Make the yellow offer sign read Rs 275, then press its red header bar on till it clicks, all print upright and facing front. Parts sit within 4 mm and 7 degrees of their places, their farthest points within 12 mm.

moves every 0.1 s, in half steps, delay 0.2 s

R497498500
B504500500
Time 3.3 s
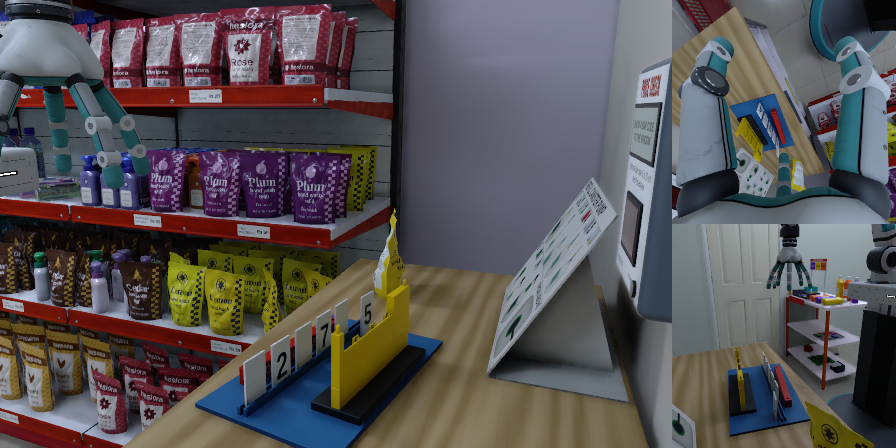C512 R430517390500600500520500598158t500410647i585472647m553573647r447573647l415472647e351407433

B514500500
B526500500
B533500500
B532500500
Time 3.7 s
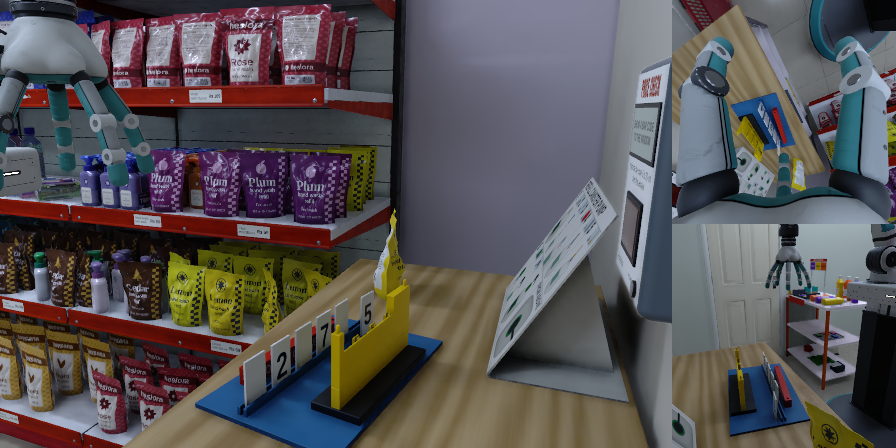C512 R433517389500600500520500598158t500410647i585472647m553573647r447573647l415472647e354407433

B522500500
B509500500
hold
hold
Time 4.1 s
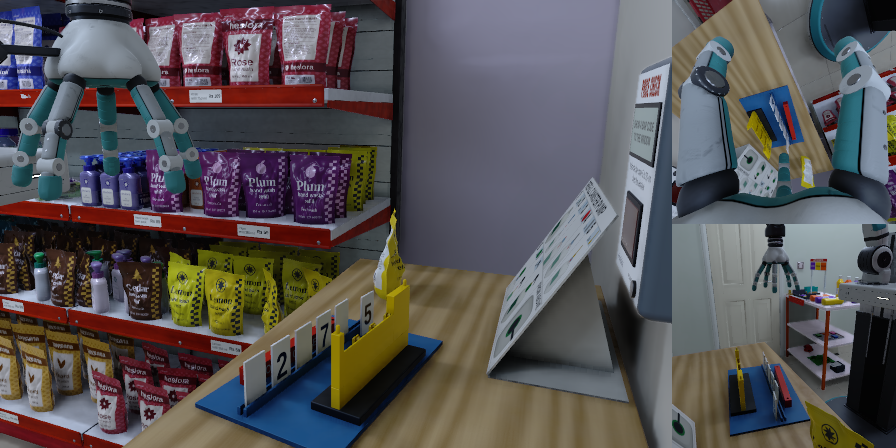C512 R447518386499600500520500598158t500410647i585472647m553573647r447573647l415472647e366407430

hold
hold
hold
hold
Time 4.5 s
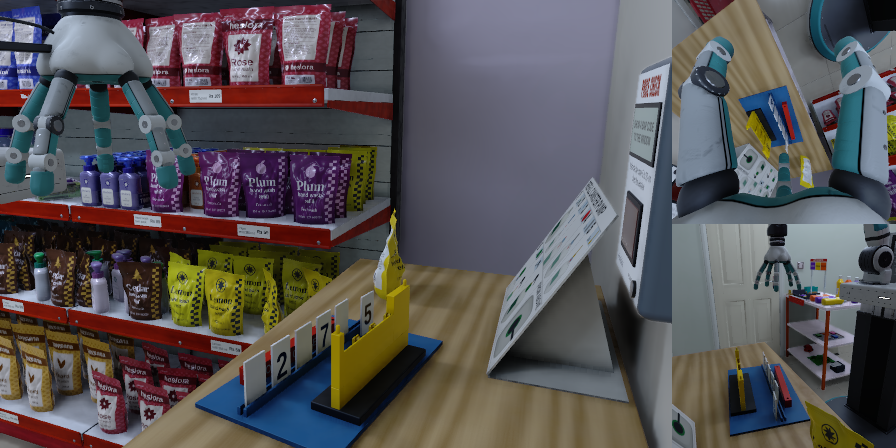C512 R445517387500600500520500598158t500410647i585472647m553573647r447573647l415472647e366407430

hold
hold
Ri502499499l498499499
Ri510497495l490497495
Ri519494490l481494490
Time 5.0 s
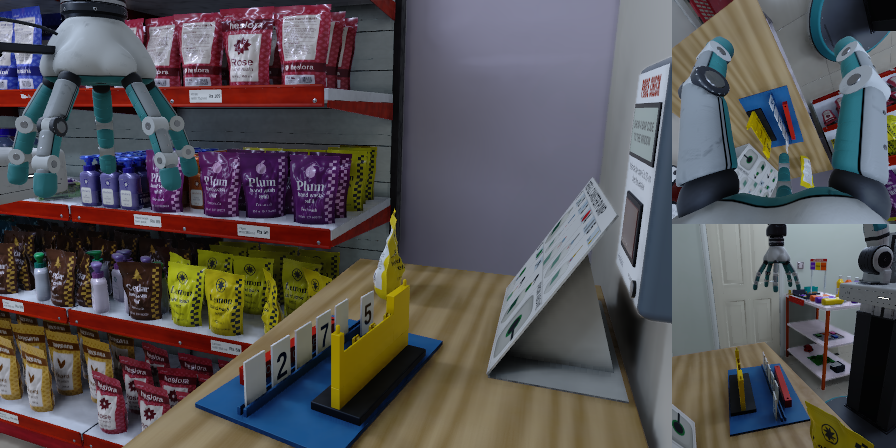C512 R445517387500600500520500598158t500410647i586472647m553573647r447573647l414472647e366407430

Ri518494489l482494489
Ri517495487l483495487
hold
Ri509497492l491497492
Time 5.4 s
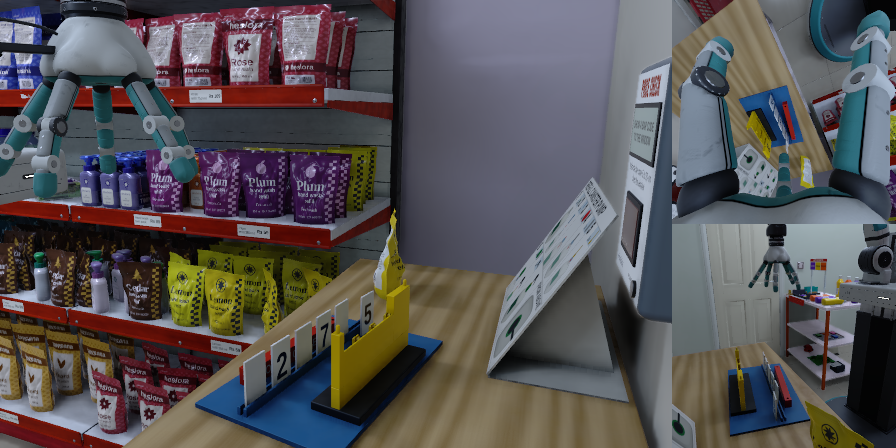C512 R445517387500600500520500598158t500410647i604466637m553573647r447573647l396466637e366407430

hold
Ri505498496l495498496
R499500501t500504500m498497500r502497500
R501502501500498500500t500507500m496494500r504494500
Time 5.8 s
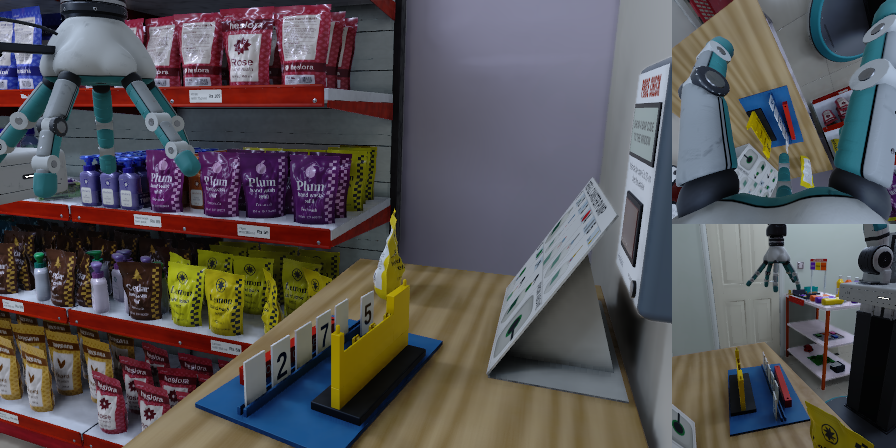C512 R445517387500600500520500598158t500410647i612464630m553573647r447573647l388464630e366407430

R503504503500496500500t500510500m494492500r506492500
R504508504500492500500t500510500m494492500r506492500
R510512507500488500500t500508500m494492500r506492500
R516518510500486500500t500506500m494492500r506492500
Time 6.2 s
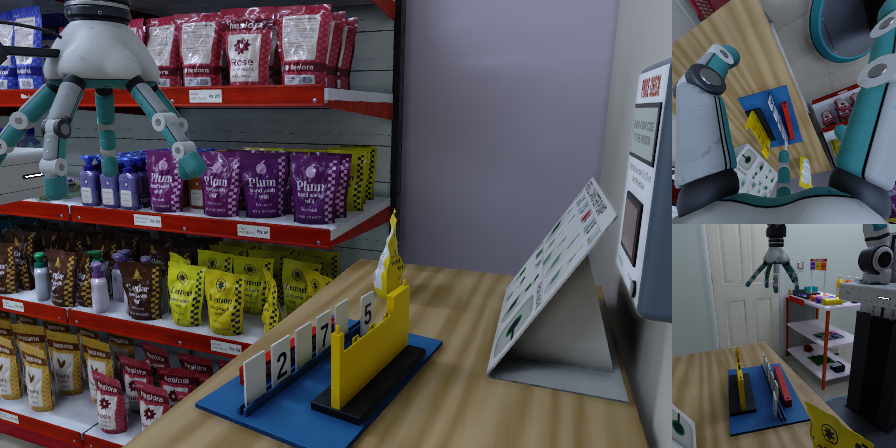C512 R446518387499600500518500598145t500419647i613463629m547565647r453565647l387463629e367407430

R520526514500482500500t500505500m494491500r506491500
R524532518501476499500t500506500m494491500r506491500
R529536519501472499500t500507500m494491500r506491500
R531540522499470499500t500507500m493491500r507491500
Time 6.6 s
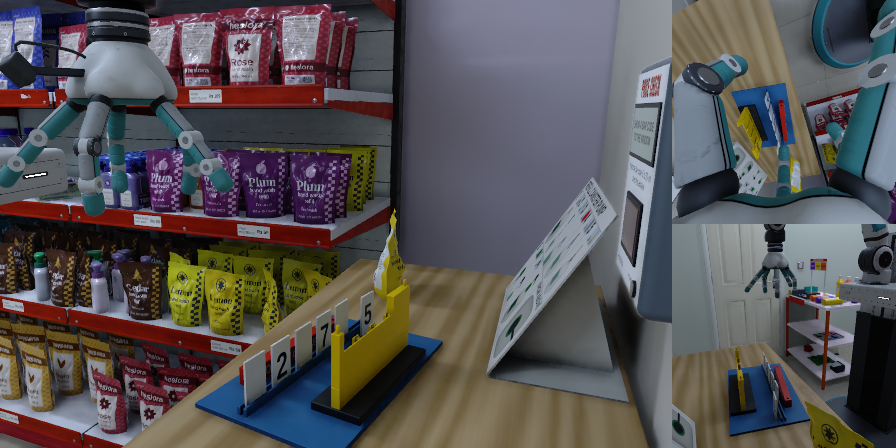C512 R450523390499600500505500600123t500428647i613463629m540555647r460555647l387463629e371409429

R534544525499468499500t500508500m493491500r507491500
R536544526501466499500t500508500m493491500r507491500
R537546525501466499500t500508500m493491500r507491500
R537546525500466500500t500508500m493491500r507491500
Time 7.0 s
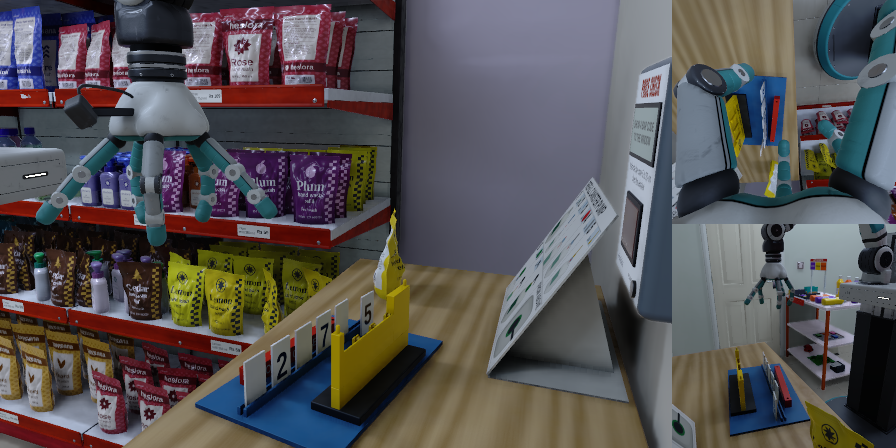C512 R458533395499600500481500598099t500437647i613463629m532544647r468544647l387463629e379412427

R537546525499466499500t500509500m493490500r507490500
R537546525500466497500t500510500m493490500r507490500
R537546525501466499500t500510500m493490500r507490500
R537546525501466499500t500511499m493491499r507491499
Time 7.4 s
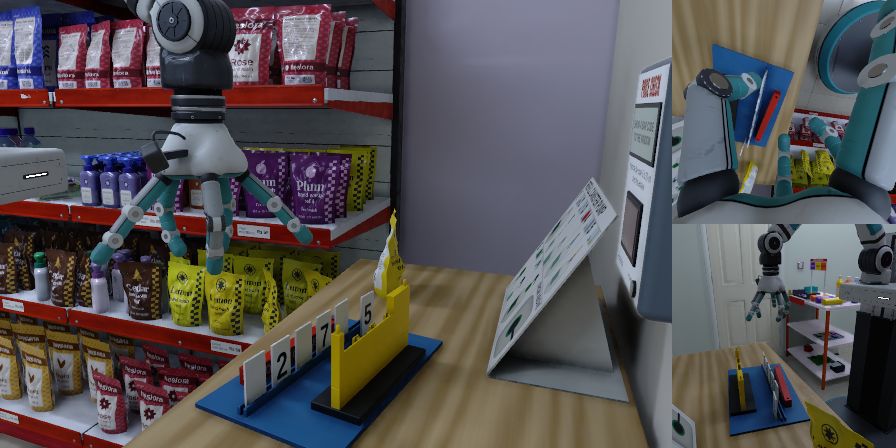C512 R467544401500600500456500590073t500448647i613463629m524533647r476533647l387463629e390418427

R537546525501466499500t500511499m496495499r504495499
R536544524499466499500t500511500m497495500r503495500
R534544522499468499500t500511500m497496500r503496500
R530542521501472499500t500511500
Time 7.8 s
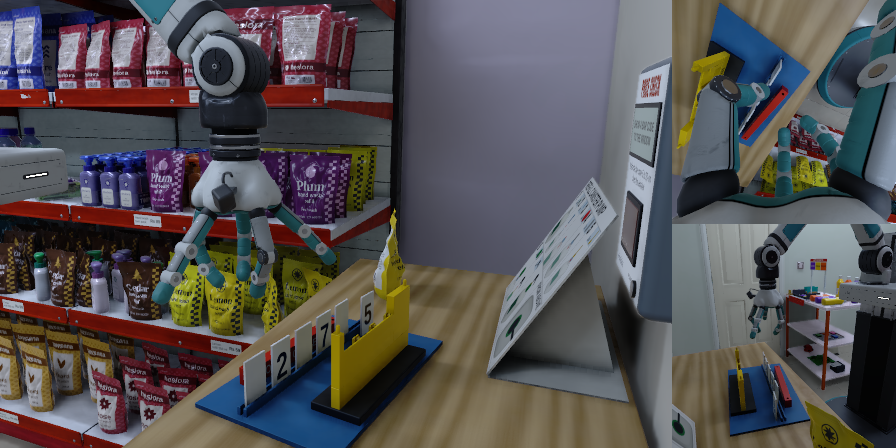C512 R476554406500600500434499575049t500462646i613463629m517524646r483524646l387463629e400425427

R524540518501476499500t500503499m498497499r502497499l500500501
R521536515501478499500t500509496i496501504m494492496r506492496l504501504
R519530513500482500500t500502500i501500500m500499500r500499500l501500500
R513524507499488499500t500502500i499500500m499499500r501499500
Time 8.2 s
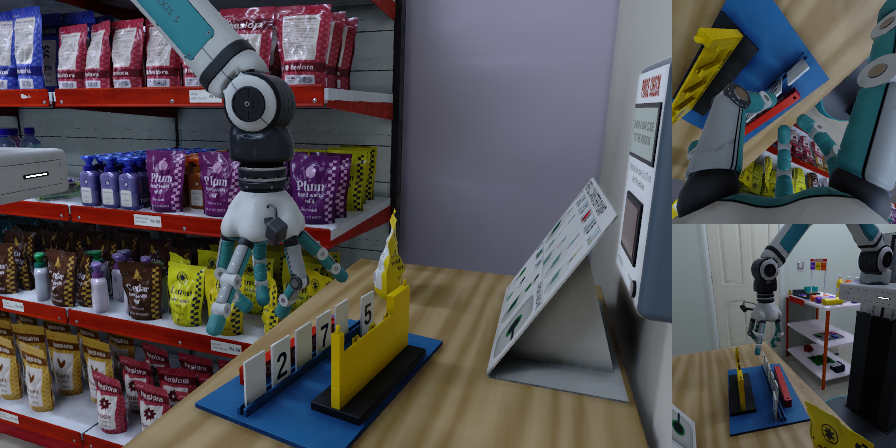C512 R483564411500600500420500560035t500472646i613463629m514520646r486520646l387463629e408432427

R507516504500492497500t500506498i498501502m497496498r503496498l501500501
R503512503501494499500t500500501i501500499m502503501r498503501l497499497
R501508501i504499496
Ri504499496
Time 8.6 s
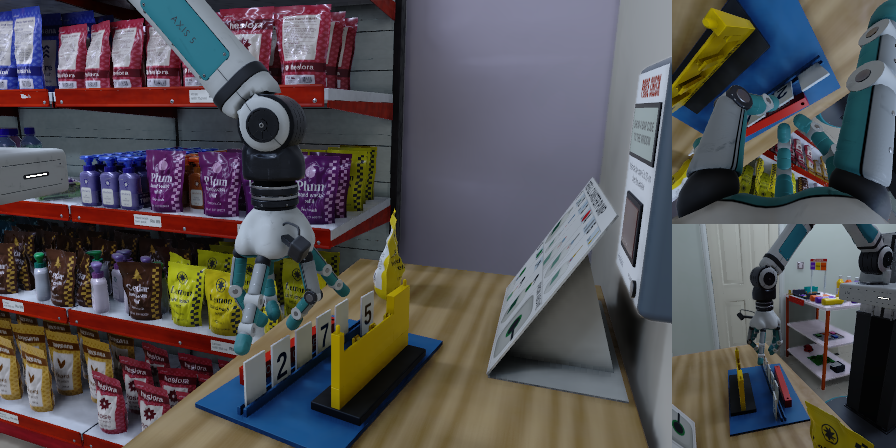C512 R486569413500600500415500552024t500479644i609465633m511516645r489516645l391464633e412436428

R497500500l496499496
Ri503499497
Rl497499497
R499498499i504499496
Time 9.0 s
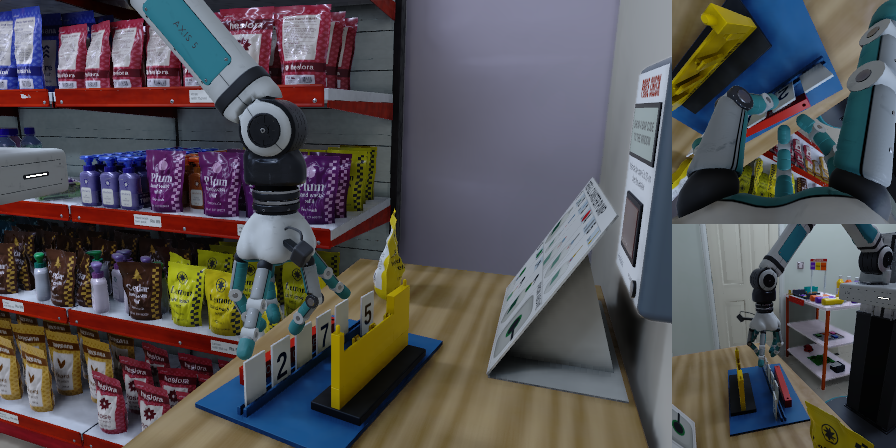C512 R486570413500600500414500551034t500475646i610464632m515520646r485520646l390464632e413437428

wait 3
R496496499
hold
hold
Ri502499498
R499502499t500503500m498497500r502497500
R499506499t500505500m497496500r503496500
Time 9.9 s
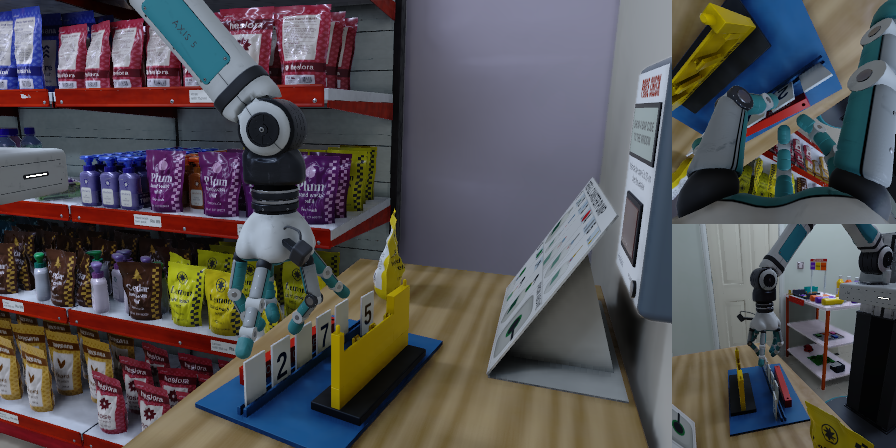C512 R486570413500600500414500552034t500475646i611464631m515520646r485520646l390464632e413437428

R499516499
R497526500t500501499m499499499r501499499
R497532500t500504498i500500499m497496498r503496498l498500498
R499530499499500499500t500503500i502499498m499498500r501498500l497499497
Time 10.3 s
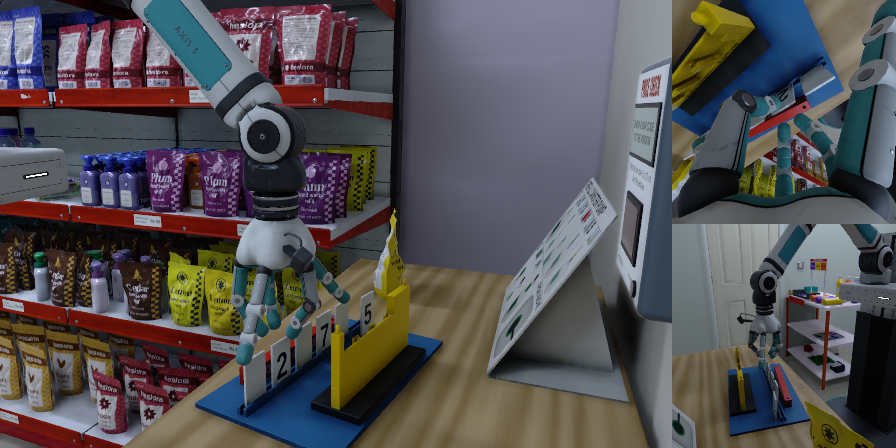C512 R486573413500600500414500552025t500480646i611464631m512517646r488517646l390464632e413438428

R497520500m498498501r502498501
R497508500t500502501m499498501r501498501
Rt500503501m498497501r502497501
Rt500504500m497496500r503496500
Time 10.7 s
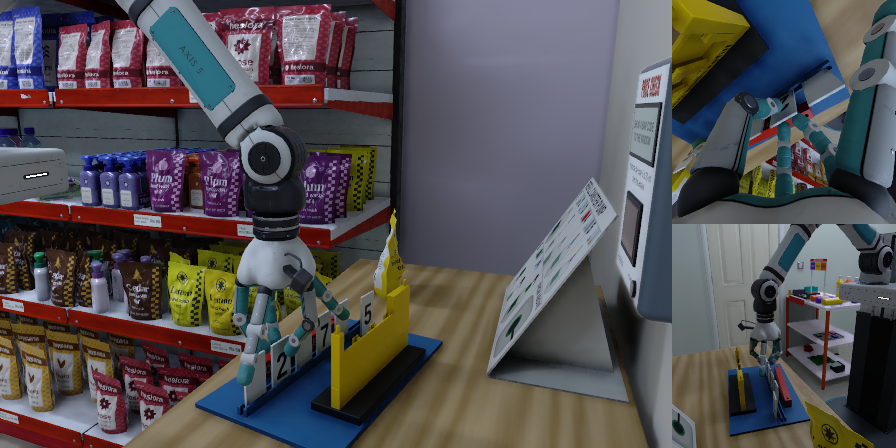C512 R486578413500600500414500551020t500483646i612464630m511515646r489515646l390464632e416442427

Rt500505500m497496500r503496500
Rt500505500m496495500r504495500
Rt500505500m497495500r503495500
R499498499t500505500m496495499r504495499
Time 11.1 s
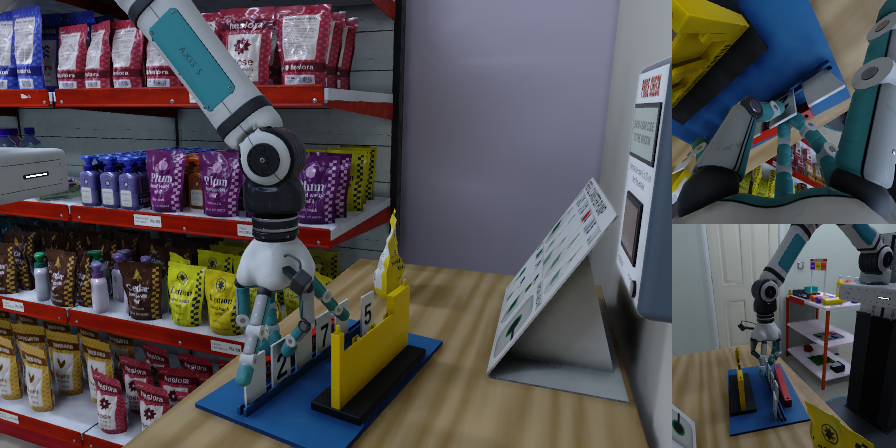C512 R485579413500600500414500552008t500488647i613463629m507510647r493510647l390464632e416442427

Rt500505500m495494501r505494501
R499494499t500502498m496496498r504496498
R497482500t500505495i498501502m495495494r505495494l499500499
R497466500t500509493i494502505m494493491r506493491l503501503
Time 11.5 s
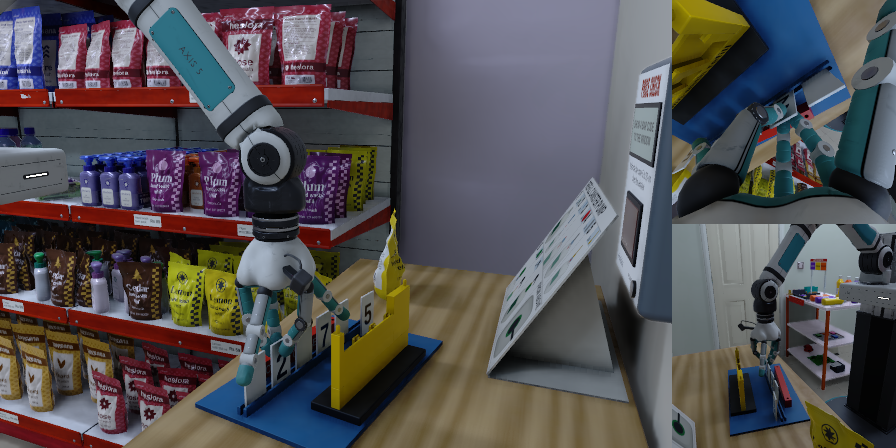C512 R486578413500600500414500552003t500491648i613463629m507508650r493508650l390464632e416442427

R499442499i493502506m494494493r506494493l506502505
R499428499t500508496i494502505m494493495r506493495l506502505
R499430499i494502505l506502504
R497440500i494502505l504502503
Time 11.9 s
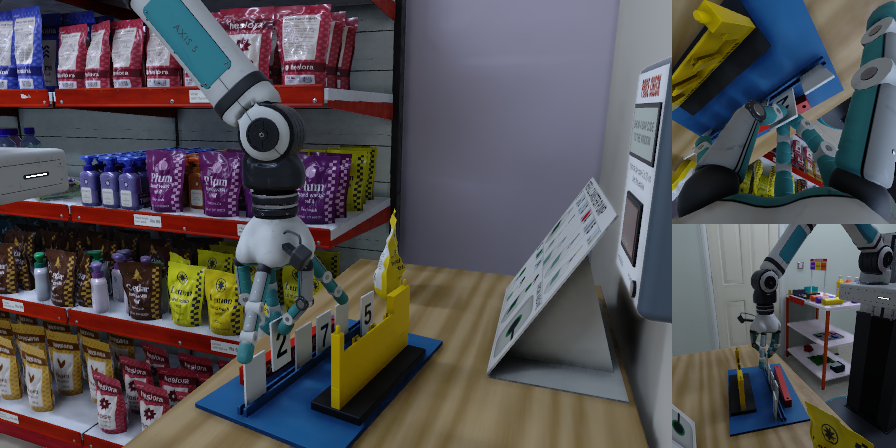C512 R486569413501600500414501552002t500492645i607465634m506507647r494507647l394466636e413438428

R499460499i494502504l504501503
R499480499t500507496m493492494r507492494l505502503
R497492497l504501502
Ri496501503l501500501
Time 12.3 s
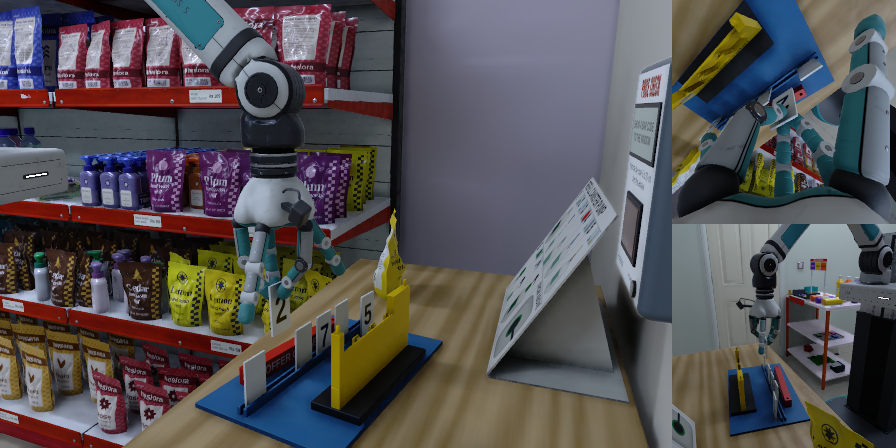C512 R486559413501600500414501552002t500492646i600468640m506507647r494507647l400467640e408431429

Ri494502503l503501502
Ri496501502
Ri499500500l501500500
R500498500500502500500i498501501l500500499
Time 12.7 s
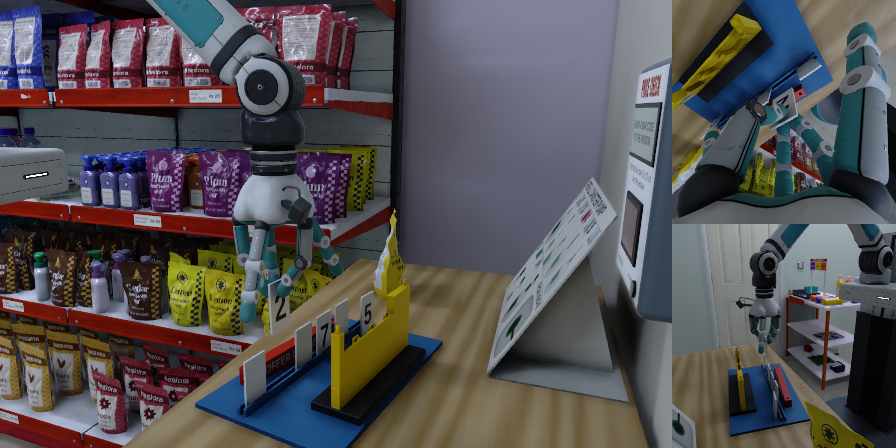C512 R486558413500600500414500552002t500492646i594469643m506507647r494507647l404469642e407431429

R501498501500508500500i497501502l501500500
R506498503500524500500l503501502
R513496504500540500500l505502502
R520494505501558499500
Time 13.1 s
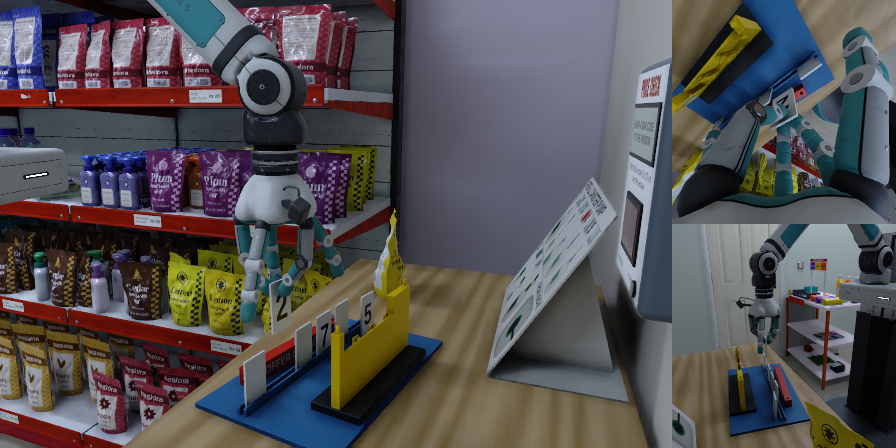C512 R486558413500600500417500556002t500492646i592470644m506507647r494507647l406469643e408431429

R526494508503574500500i501500499l502501501
R528494508501584501500l501500501
R530494510500588500500
R530492510501590499500i498501501
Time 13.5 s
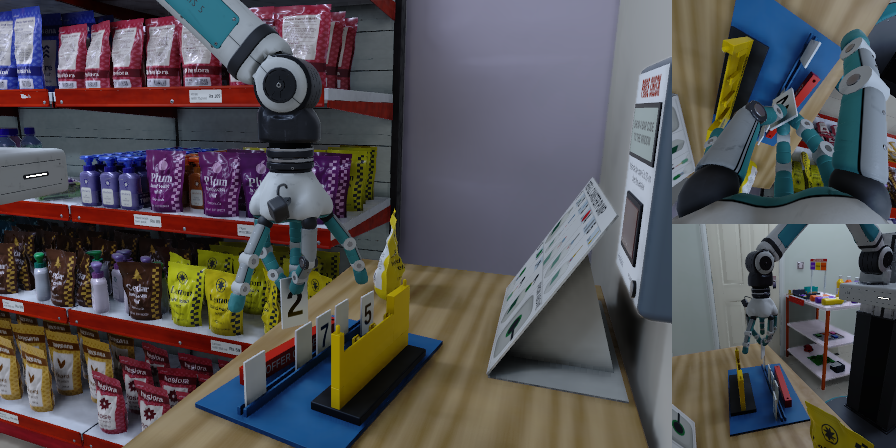C512 R491557415500600501453499588002t500492646i592470644m506507647r494507647l410471645e410434430

R530492510503590500500
R530494510503590500500
R530492510501588499500
R527492510501588499500
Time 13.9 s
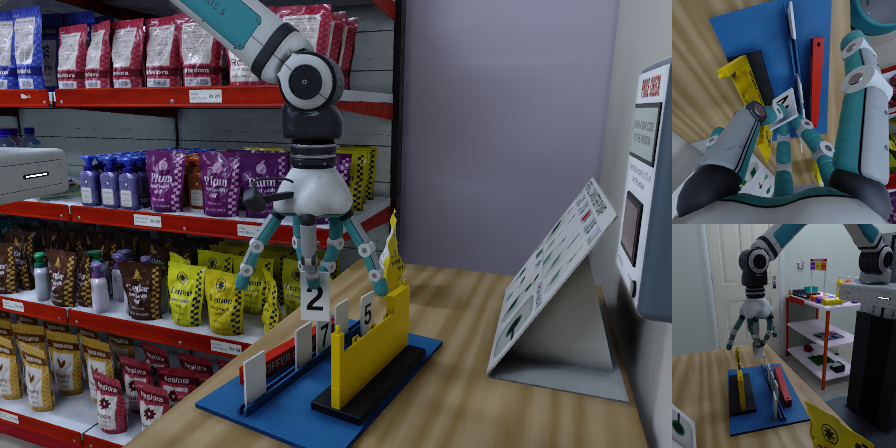C512 R498556417500600501519499598002t500492646i591471645m506507647r494507647l411471646e413437430

R528492508501590499500
R530494510501590499500
R530494510501590499500
R530492510500590497500
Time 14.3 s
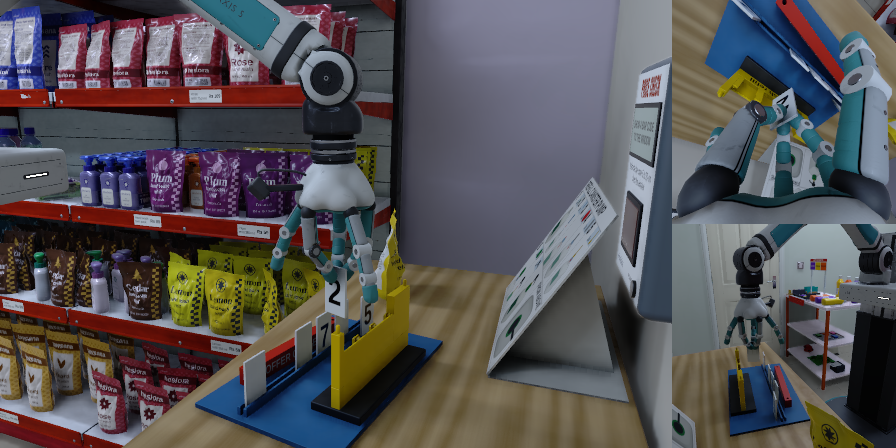C512 R505555420502600501577498564002t500492646i590471645m506507647r494507647l411471646e416441431

R530492510500588497500
R530492510501588499500
R527496510501584499500
R523498508500572497500
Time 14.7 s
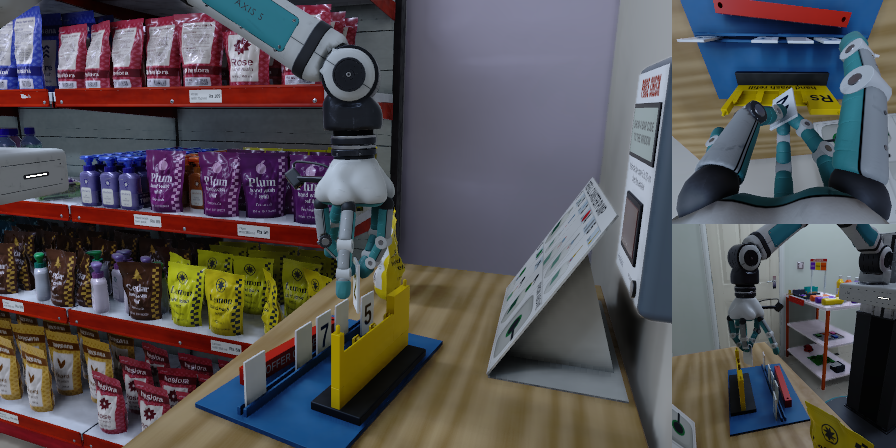C512 R513554422503600499600497493002t500492646i590471645m506507647r494507647l411471646e420447433

R517502505500556497500
R511502503499536499500
R503504500500520500500
R500502500
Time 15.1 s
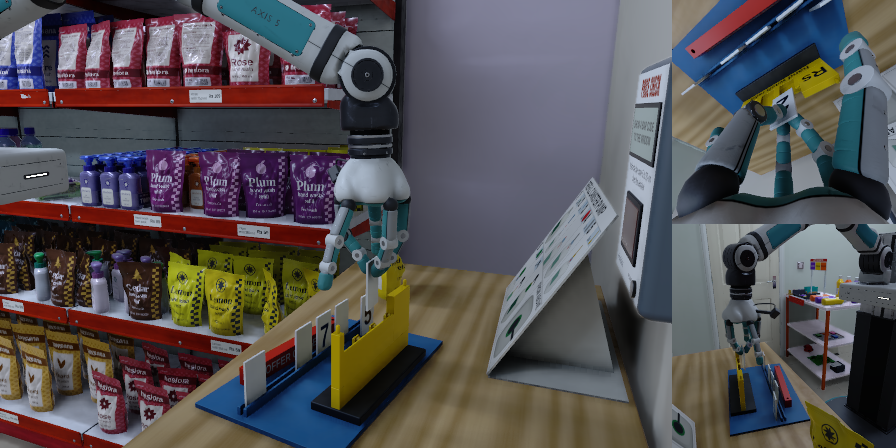C512 R518554424504600498589496454002t500492646i590471645m506507647r494507647l411471646e422450434

R499500499501502499500
hold
R497498497500500500500
hold
hold
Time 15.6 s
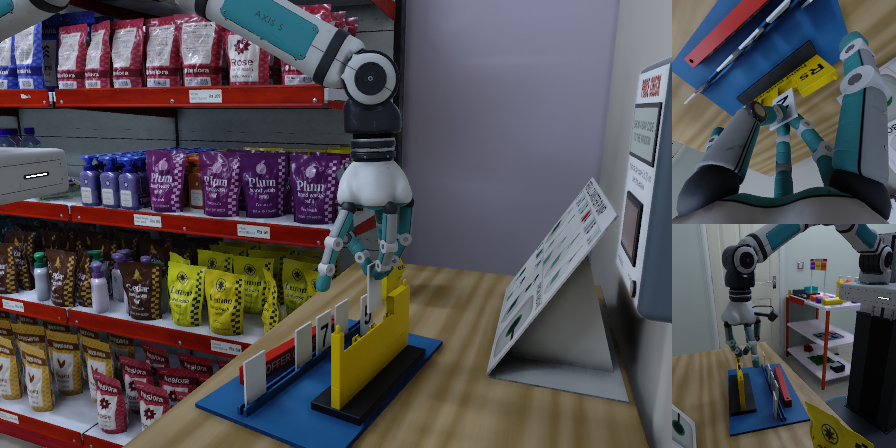C512 R518555424504600498586496449002t500492646i590471645m506507647r494507647l411471646e423451435

hold
R500498497
R504498496
R508500494501500501500
R510502493
R507506493
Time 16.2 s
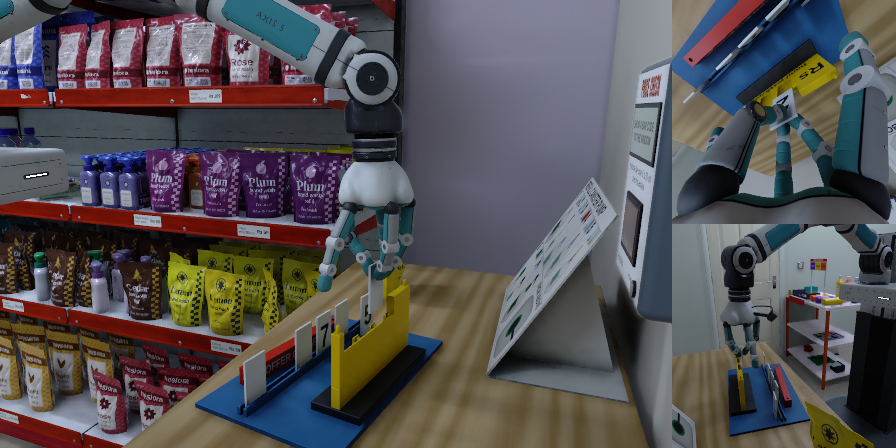C512 R519555424504600498586496449002t500492646i590471645m506507647r494507647l411471646e423452434

R504508496
R500508497
R499510499t500506497i499500500m492493494r508493494
R499510499
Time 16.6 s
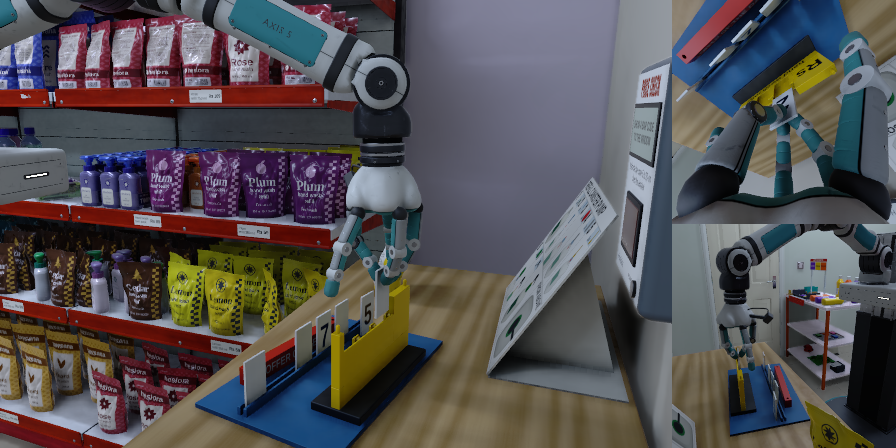C512 R521557423503600498586497449002t500492646i590471645m506507647r494507647l411471646e425456434

R499510499
R496506499t500507496m494493495r506493495
R496502499
hold
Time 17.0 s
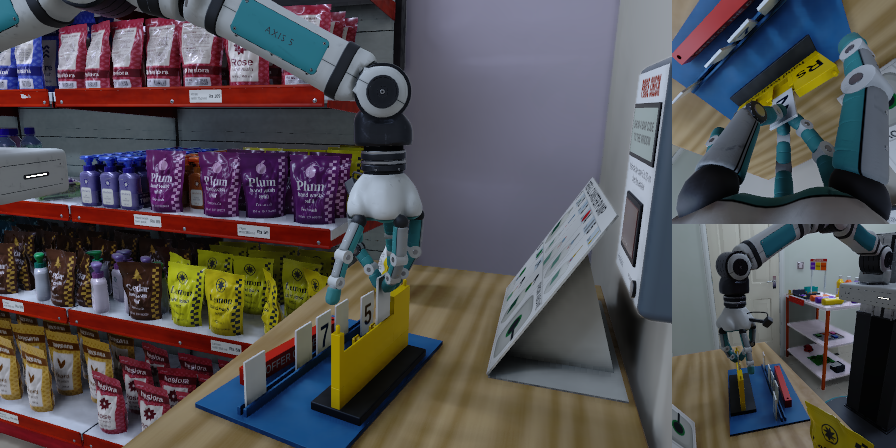C512 R521559423503600498586497449002t500492646i589471645m506507647r494507647l411471646e426457434

R499500499
hold
hold
R499500499
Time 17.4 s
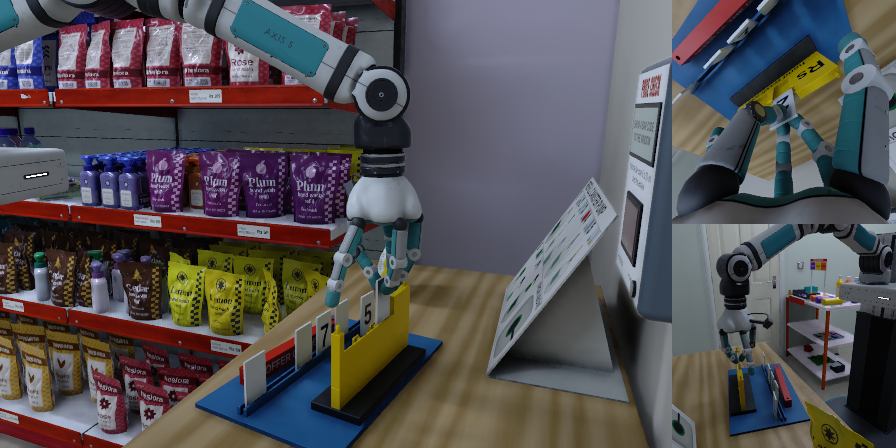C512 R521560423503600498586497449002t500492646i589471645m506507647r494507647l411471646e426458434

R497506497
R496520499
R497532500
R497534500
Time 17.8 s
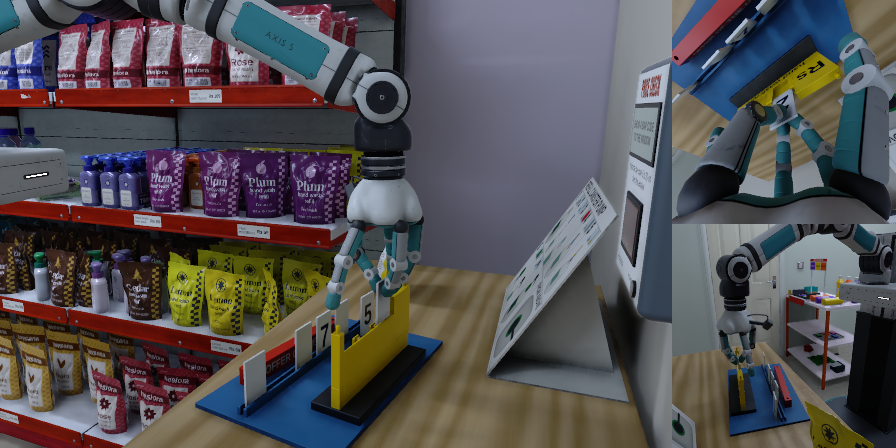C512 R521561423503600498586497449002t500492646i589471645m506507647r494507647l411471646e426458434

R499528499t500505498m495494496r505494496
R499514499500500500500t500502499m498498499r502498499
R497506497t500499500m500501500r500501500
hold
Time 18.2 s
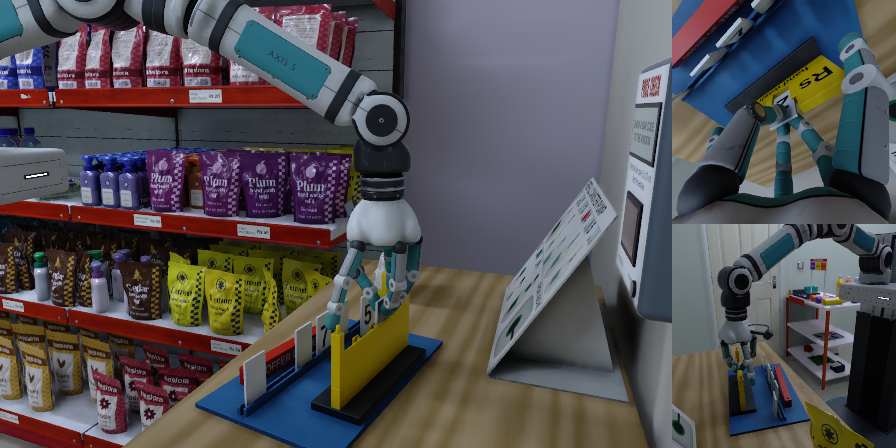C512 R521568423503600498586497449002t500492646i589471645m506507647r494507647l411471646e427462433

Rm500501499r500501499
Rt500499499m501501499r499501499
Rt500497500m502502500r498502500
Rt500492500i508497496m503505500r497505500l492498496
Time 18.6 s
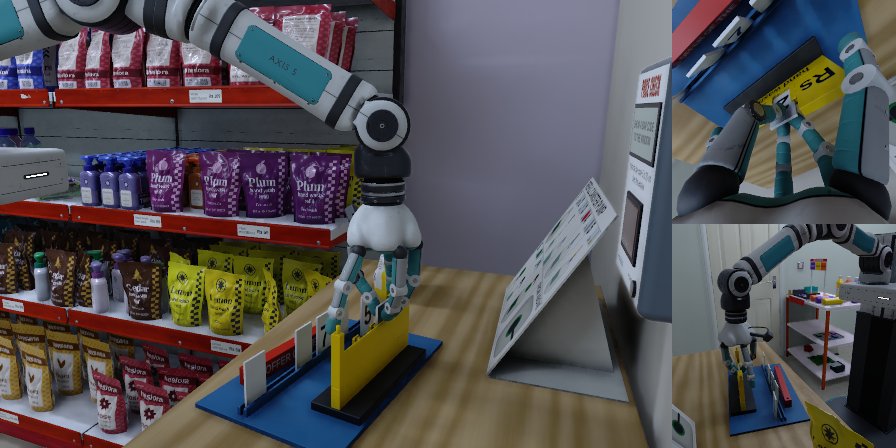C512 R521569423502600498586497449006t500490646i589471645m507509647r493509647l411471646e428463433

Rt500492501i513496492m504506500r496506500l487496492
R497494500i515495490l484495489
R497490500i513496491m501503500r499503500l485495489
R496476499500498500500t500499500i509497494l489496492
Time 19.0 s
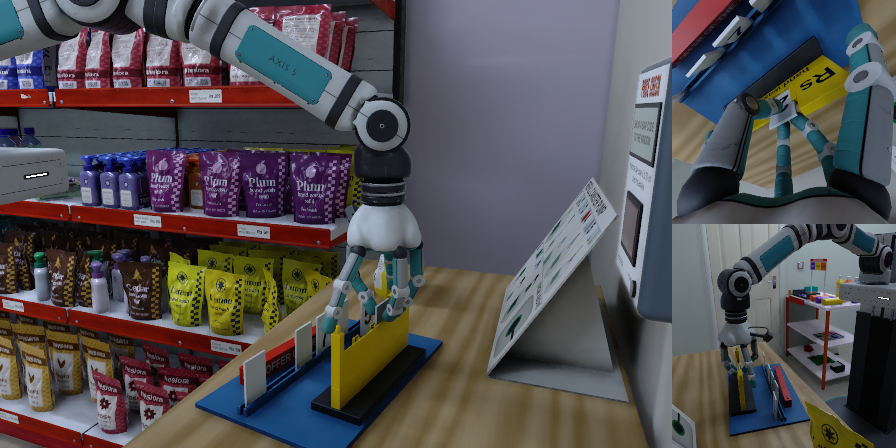C512 R521569423502600498586497449018t500483647i598468640m510513647r490513647l402468641e428463433

R496460499500496500500i506498495l493498494
R494450500500484500500i505498496l497499497
R489450503500466500500l498499498
R483462506500448500500
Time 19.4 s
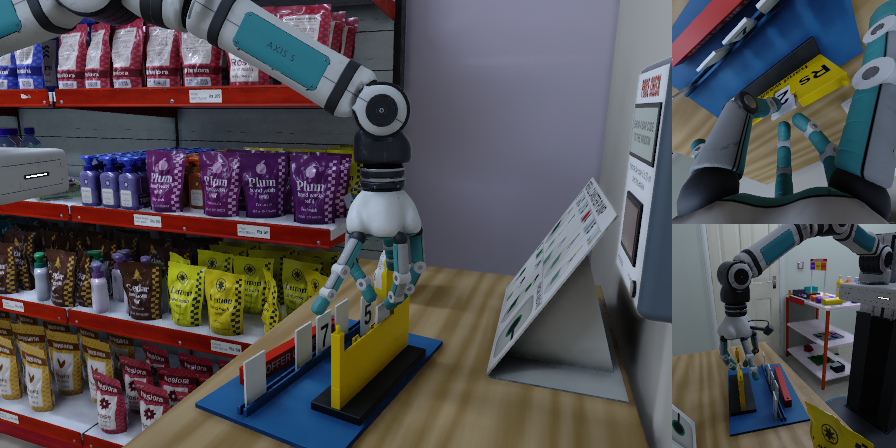C512 R521563423503600498587497451022t500481647i609465632m511515647r489515647l390464632e427460434

R480476509501432501500
R477488509500420503500
R476496510499414501500
R476498510500412500500
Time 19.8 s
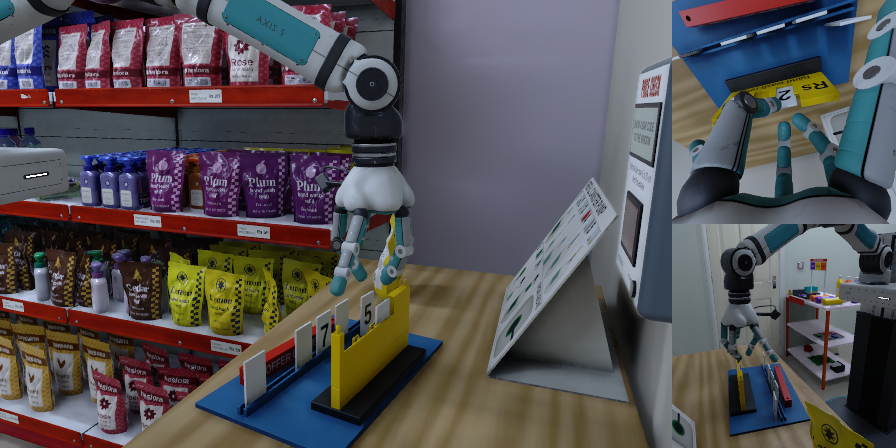C512 R518556425502600499600498493022t500481647i613463629m511515647r489515647l388463629e423453434

R476498510501412501500
R475498509500412503500
R476498510500412500500
R476498510500412500500
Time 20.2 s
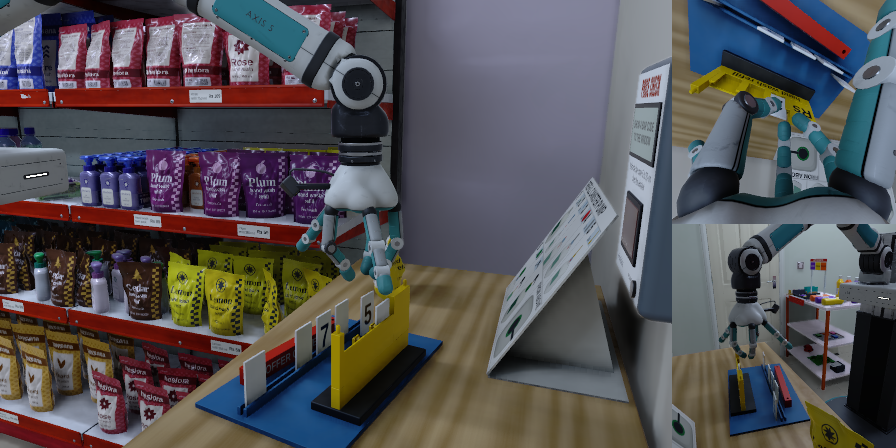C512 R513556427501600501582498557022t500481647i613463629m511515647r489515647l387463629e421448435

R476498510500412500500
R476498510499412501500
R476498510497412500500
R476498510499412499500
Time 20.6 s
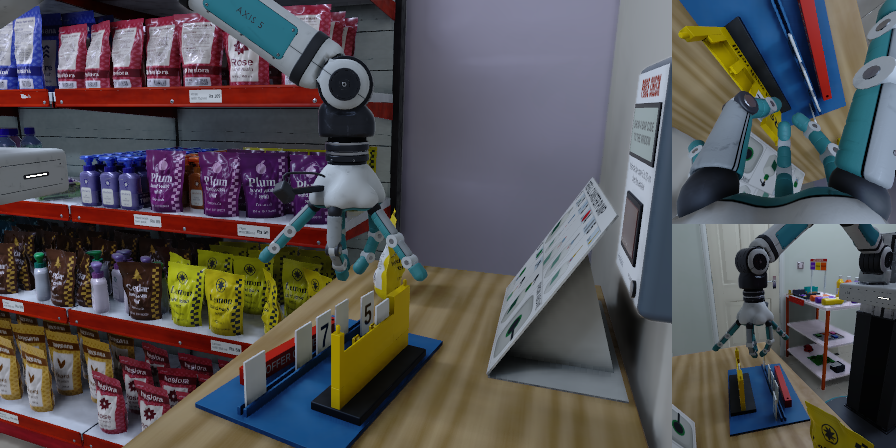C512 R507556430500600501521499598022t500481647i613463629m511515647r489515647l387463629e418444436

R476498510500412500500
R475498509500412500500
R476500510500414500500
R477508509500424500500
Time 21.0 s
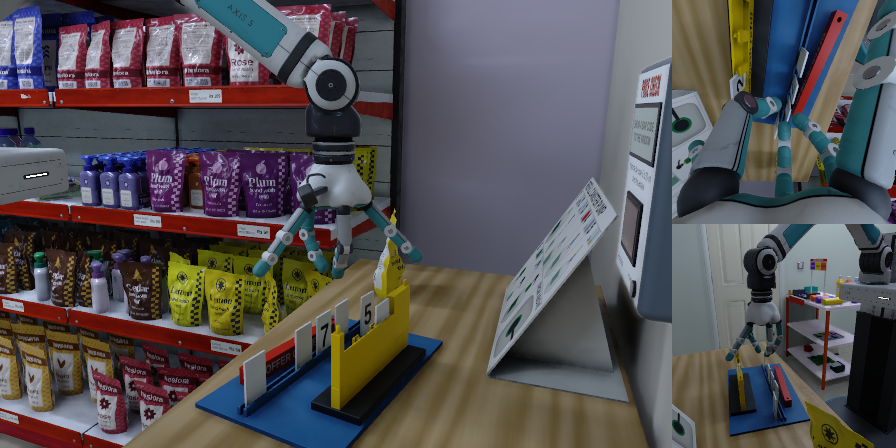C512 R503557432500600501463499593022t500481647i613463629m511515647r489515647l387463629e416441437

R482514507500434500500
R487526504499452499500
R490540502500470500500
R493544501500486500500
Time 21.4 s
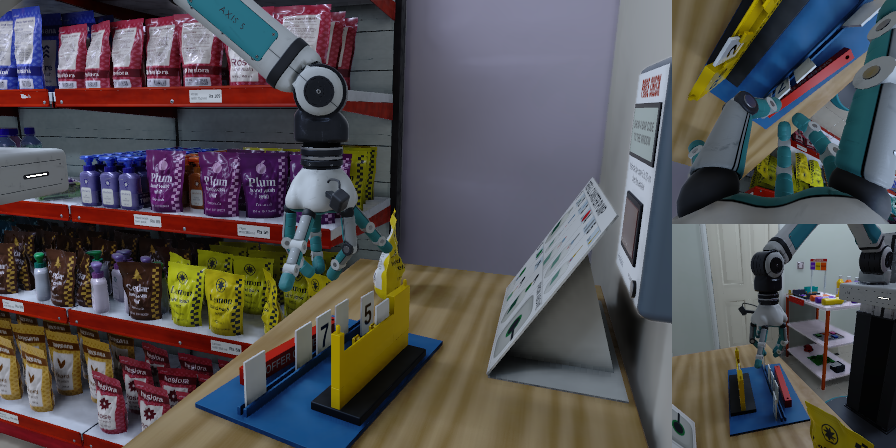C512 R499559434500600500420500560022t500481647i613463629m511515647r489515647l387463629e415439438

R497536500
R497524500
R497512497500500500500
hold
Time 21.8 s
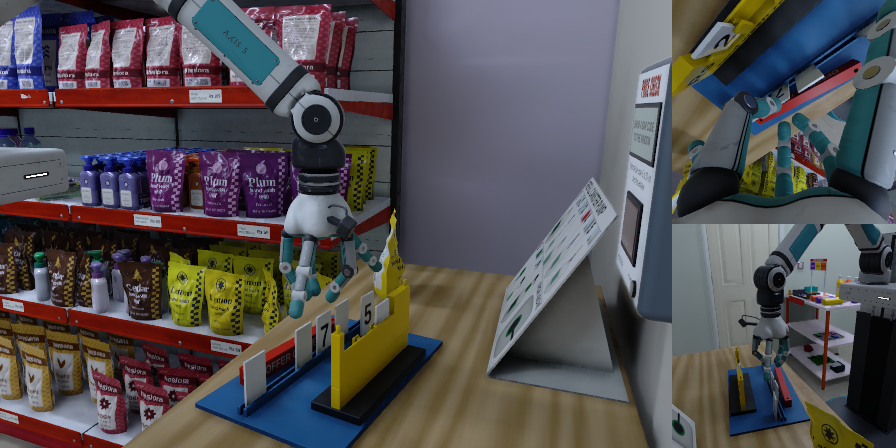C512 R499568435500600500414500552022t500481647i613463629m511515647r489515647l387463629e418442439

R499498499
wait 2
R497502500
R497506500
R499518499501500499500
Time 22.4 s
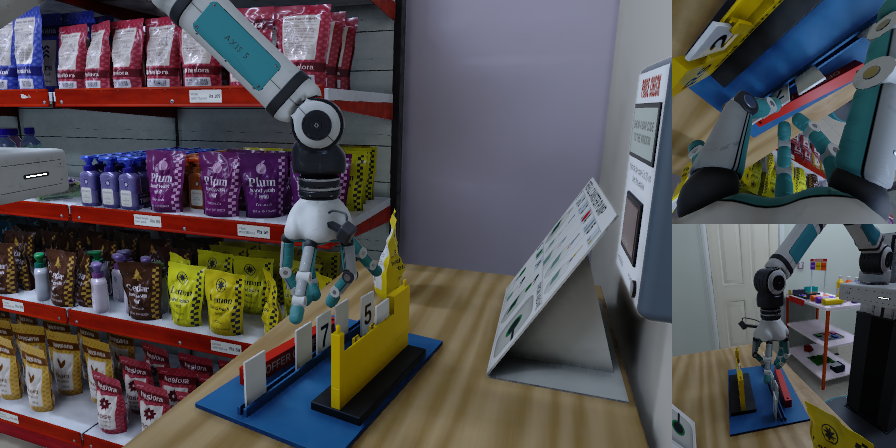C512 R499569435500600500414500551022t500481647i613463629m511515647r489515647l387463629e418443439

R499530499
R497536500
R497532500t500502500m499498500r501498500
R499520499t500505500m497495500r503495500
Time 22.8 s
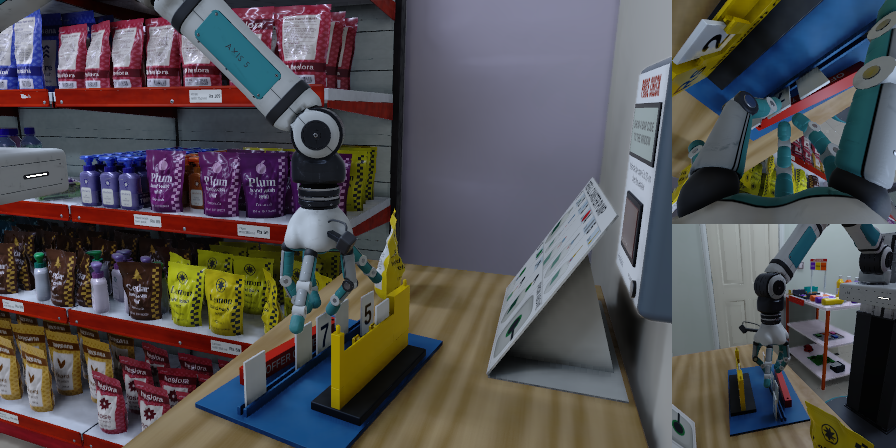C512 R499574435500600500414500552022t500481647i613463629m511515647r489515647l387463629e420446438

R499510499t500505500
R499502499t500505500m496495500r504495500
Rt500505500m496495500r504495500
Rt500505500m496495500r504495500
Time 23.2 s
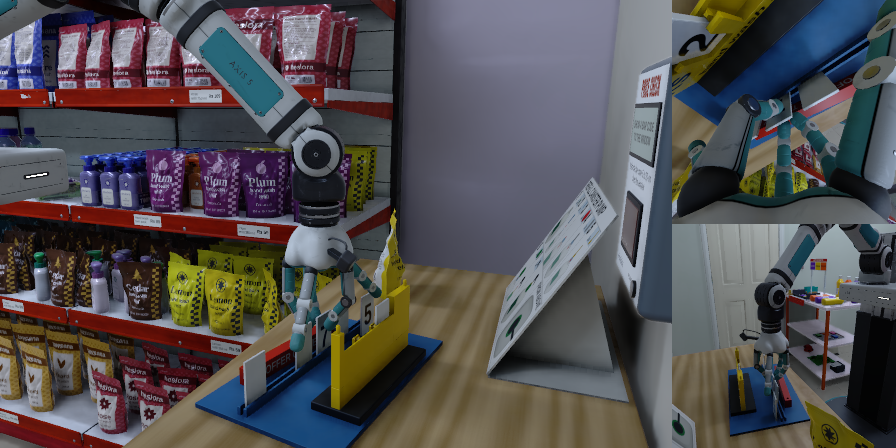C512 R499579435500600500414500552014t500485647i613463629m509512647r491512647l387463629e422449438

Rt500505500m495494501r505494501
Rt500506500m495494501r505494501
Rt500503498m496496496r504496496
Rt500506495i498501502m494493492r506493492l503501502
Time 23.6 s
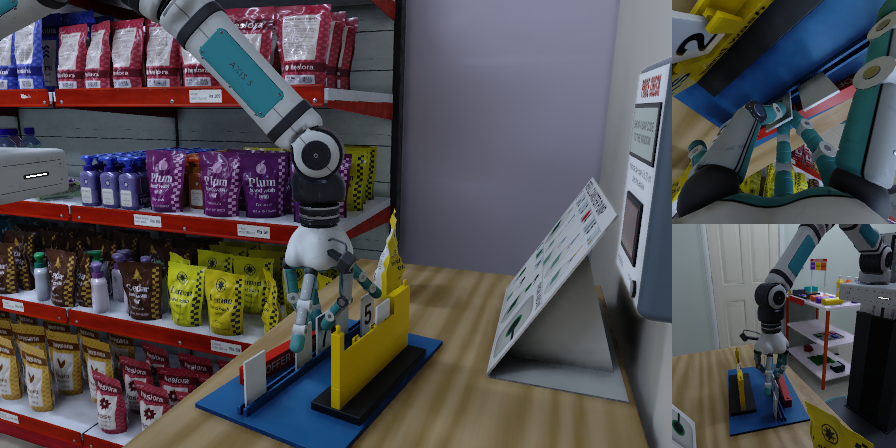C512 R499579435500600500414500552004t500490647i613463629m507508649r493508649l387463629e422449438

R497494500t500509493i494502505m493492491r507492491l506502506
R499480499i494502505l508503507
R497464497t500507496i494502505l507502505
R497444497i494502505l506502504
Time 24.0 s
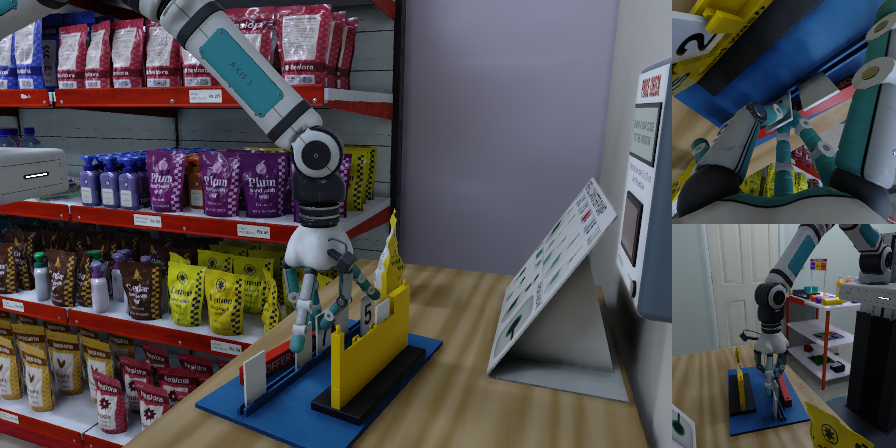C512 R499579435500600500414500552002t500492646i610464631m506507648r494507648l391464633e422449438

R497428500i494502505l506502504
R497428500i494502504l506502504
R499438499i494502504l506502504
R499460499l506502503
